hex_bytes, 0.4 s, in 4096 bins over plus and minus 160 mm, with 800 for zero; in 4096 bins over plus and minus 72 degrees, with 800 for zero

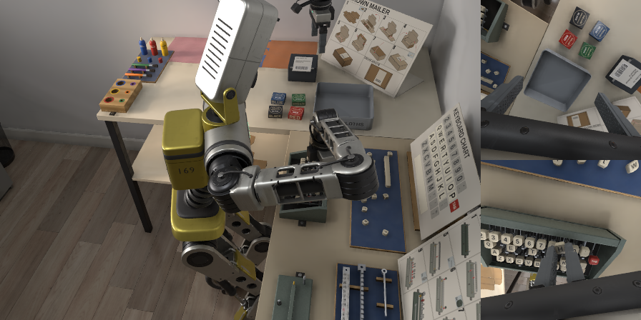R 183 956 925, 0 100 0, 22 0 -98, 14. L 215 735 1344, 0 100 0, -8 0 100, 110. Base. Camera 1051, -5 69 72, 100 7 0

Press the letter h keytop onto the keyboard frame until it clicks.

67E6748A88027FBA2EFFF800800800800800800000800800800
